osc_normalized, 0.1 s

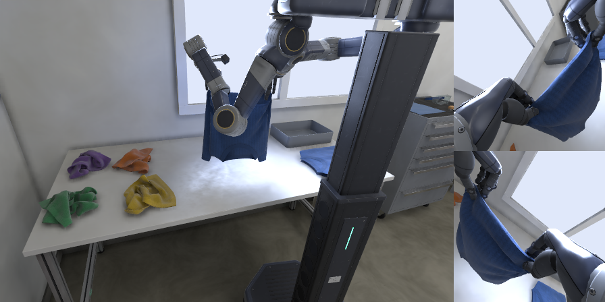R 312 188 1223, 15 2 -99, 97 18 15, 4, tips 12 32 125, 22 51 126, 4 51 127, -12 47 122, -28 48 109. L 357 391 1223, 12 -8 -99, -84 52 -15, 1, tips 20 -36 125, 22 -53 126, 3 -50 125, -11 -45 121, -27 -49 109. Base. Camera -702 518 1491, 88 -15 -46, -15 -99 4

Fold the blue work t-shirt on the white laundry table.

[0.000, 0.000, 0.000, 0.000, 0.000, 0.000, 1.00, 0.000, 0.000, 0.000, 0.000, 0.000, 0.000, 0.000, 0.000, 0.000, 0.000, 0.000, 0.000, 0.000, 0.000, 0.000, 0.000, 0.000, 0.000, 0.000, 0.000, 0.000, 1.00, 0.000, 0.000, 0.000, 0.000, 0.000, 0.000, 0.000, 0.000, 0.000, 0.000, 0.000, 0.000, 0.000, 0.000, 0.000, -0.020, 0.025, -0.101]
